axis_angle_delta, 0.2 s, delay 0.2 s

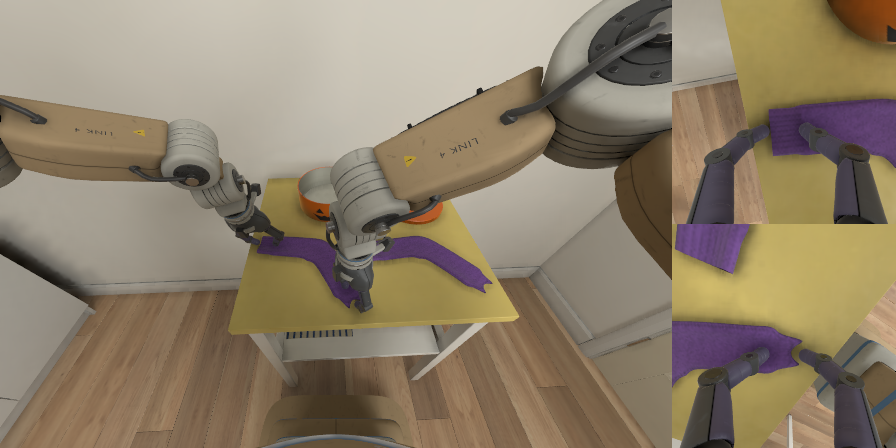R 355 -33 18, 5 -2 -100, -86 -51 -3, 34, tips 0 -26 146, 0 25 146. L 498 183 18, 28 -7 -96, -11 -99 4, 34, tips 0 26 146, 0 -25 147. Base. Head 0 46. Camera 118 1 480, 69 0 -72, 0 -100 0

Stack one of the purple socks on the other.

right position: 0.0 0.0 -0.4; rotation: 0.10 -0.99 0.11 0.1; gripper: 3.3; thumb: 0.0 0.2 0.0; index: 0.0 -0.2 0.0
left position: 0.0 -0.1 -0.5; rotation: -0.36 -0.93 0.03 0.1; gripper: 3.3; thumb: 0.0 -0.3 0.0; index: 0.0 0.2 0.0
base: 0.0 0.0 0.0
